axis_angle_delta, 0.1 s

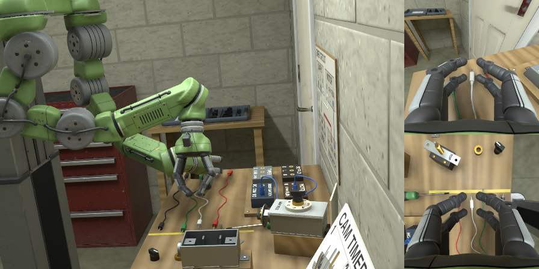R 444 -187 102, 0 -38 -93, -100 0 0, 16, tips 18 -16 147, 18 16 147, -18 17 147, -18 -17 147. L 449 175 48, 34 87 -36, 93 -36 1, 16, tips 18 16 147, 18 -16 147, -18 -16 147, -18 17 147. Base. Camera 649 -1298 544, -15 96 -25, 99 12 -10

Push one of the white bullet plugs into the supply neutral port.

right position: 0.0 0.0 0.0; gripper: 1.6; thumb: 0.0 0.1 0.0; index: 0.0 0.0 0.0; middle: 0.0 0.0 0.0; ring: 0.0 0.0 0.0
left position: 0.0 -0.3 -0.5; rotation: 0.78 -0.29 -0.55 1.2; gripper: 1.6; thumb: 0.0 0.0 0.0; index: 0.0 0.0 0.1; middle: 0.0 0.0 0.0; ring: 0.0 0.0 0.0
base: 0.0 0.0 0.0
